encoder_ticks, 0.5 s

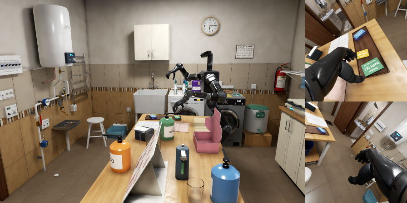R joints 66 57 -34 119 78 -78 18, 449 -201 1213, 21 15 -97, 79 55 26, 64, tips 15 7 124, 21 87 125, 4 86 125, -12 88 121, -27 89 109. L joints -26 62 26 114 58 -59 24, 374 465 955, 4 -12 -99, -98 -18 -2, 69, tips 15 -5 125, 21 -88 125, 4 -89 125, -13 -89 121, -27 -89 109. Torso joints 373. Base. Camera 474 2521 1537, 8 -97 -23, -100 -8 -1
2795,2701,1660,3406,2934,1166,2255,64,15,7,124,21,87,125,4,86,125,-12,88,121,-27,89,109,1748,2754,2347,3344,2711,1373,2319,69,15,-5,125,21,-88,125,4,-89,125,-13,-89,121,-27,-89,109,373,0,0,2048

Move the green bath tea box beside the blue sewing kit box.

2795,2701,1660,3405,2934,1166,2255,64,15,7,124,21,87,125,4,86,125,-12,87,121,-28,89,109,1779,2746,2279,3352,2656,1388,2368,69,15,-4,125,21,-88,125,4,-89,125,-13,-88,121,-28,-91,108,373,0,0,2048
